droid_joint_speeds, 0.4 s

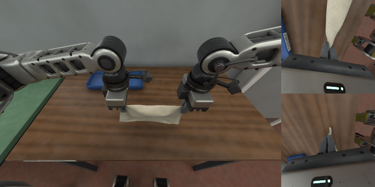R joints 116 42 -118 128 -81 71 -13, 333 -144 986, 1 0 -100, -100 -4 -1, 3. L joints 79 32 -78 124 85 -100 3, 325 78 988, 0 -1 -100, -100 -3 0, 4. Torso joints 438. Base. Head 3 49. Camera 118 4 1308, 66 3 -75, 5 -100 0

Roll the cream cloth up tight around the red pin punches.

[0.14, 0.10, 0.04, 0.50, 0.00, 0.00, 0.40, 1.00, 0.14, -0.04, -0.08, 0.45, 0.16, 0.07, 0.52, 1.00, 0.007, 0.000, 0.000, 0.000, 0.00, 0.00]
